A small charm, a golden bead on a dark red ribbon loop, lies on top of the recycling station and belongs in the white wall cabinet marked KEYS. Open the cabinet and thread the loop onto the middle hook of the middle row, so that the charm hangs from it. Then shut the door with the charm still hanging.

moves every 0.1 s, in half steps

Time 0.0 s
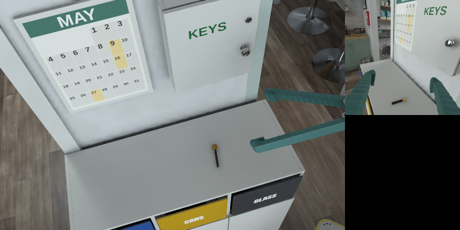C555 R549739407416546528534504594190e711695272

R500500500500500500460
R500498503503498498460
R502492506509494496460
R504486512517490492500
R503480518524488492460
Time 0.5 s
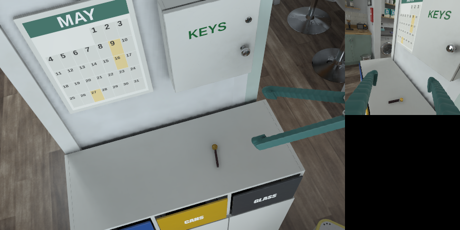C555 R550737409416547528528494596171e710694273

R503478520529486488460
R503478520530484487460
R503478520530484487462
R503480520529482488500
R503480520529482488500
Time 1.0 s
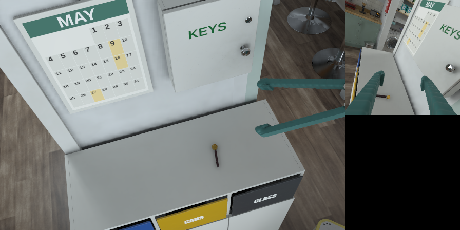C555 R550732414418550528511466593126e706693276

R503482523530484487500
R503480520530484487500
R503480523530482487500
R503480523529482488500
R503480520529482488500
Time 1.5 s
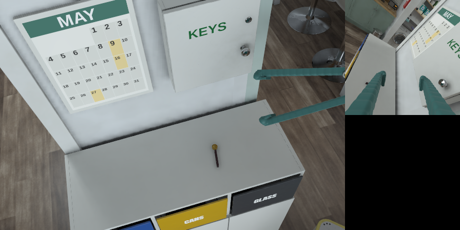C555 R551726420419552528490441581119e702692281

R503478520530484487500
R504478522530484487500
R503476520530482487500
R504476522530482487500
R504476522528484487500
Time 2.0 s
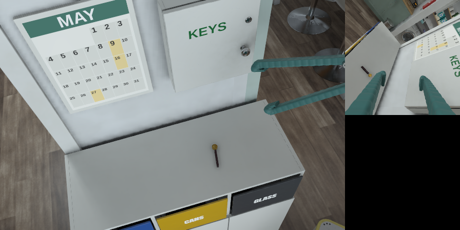C555 R552720426422554530470425558119e699690285

R506474521529484488500
R506474521530484487500
R506474521530484487500
R505472524530484487500
R507472522530484487500
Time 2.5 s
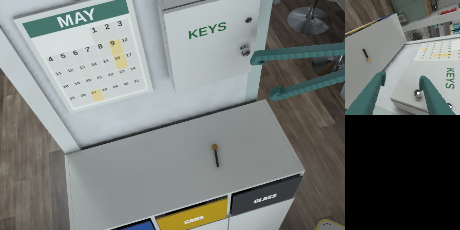C555 R554713432424556533453417530119e696690289

R507470522529484485500
R506468521529484485500
R505468524530484487500
R505466524530484487500
R503470528530484487500
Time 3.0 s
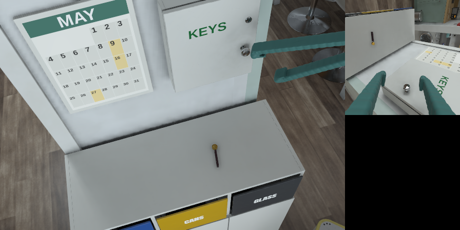C555 R556704438426557537439421499119e694689293

R502470529528486487500
R498476527523490490500
R492486526517494492500
R492494519510496497500
R497498510
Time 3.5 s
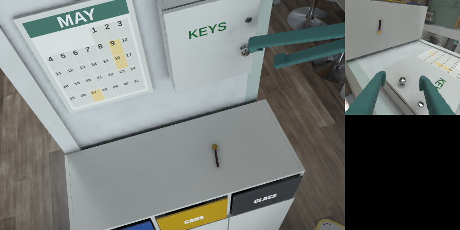C555 R554700444427556540434427482119e691688299

hold
hold
R498502501500500500460
R489506506500500500460
R480510513500500500460
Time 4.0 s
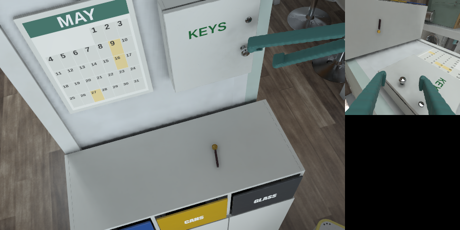C555 R553701445427556540434427482115e691688299

R472516519500500500460
R468520524500500500460
R467522525500500500460
R468520524501500502460
R472518519501500502460
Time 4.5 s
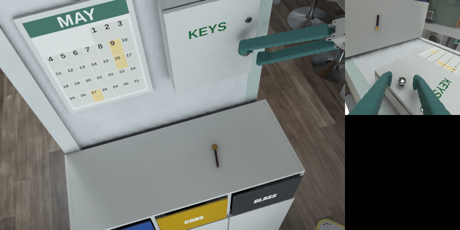C555 R545706451427556540434427482071e687688305

R475516517500500500460
R479516516500500500460
R481514512501498502460
R489506506501498502460
R497502502500500500460
